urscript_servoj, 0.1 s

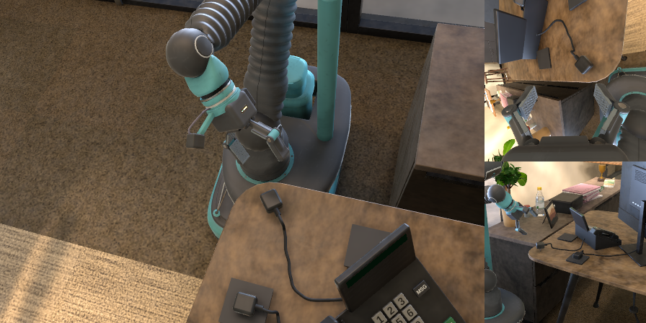R joints 8 -36 113 38 85 6, 289 110 136, 35 56 -75, -7 -78 -62, 96. Torso joints 111. Camera 644 286 910, -39 -24 -89, -28 95 -14
servoj([0.1420, -0.6356, 1.9679, 0.6572, 1.4875, 0.1061])
rq_move(0)
set_torso([0.111])

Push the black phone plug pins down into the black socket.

servoj([0.1735, -0.6959, 2.0424, 0.6260, 1.4219, -0.3103])
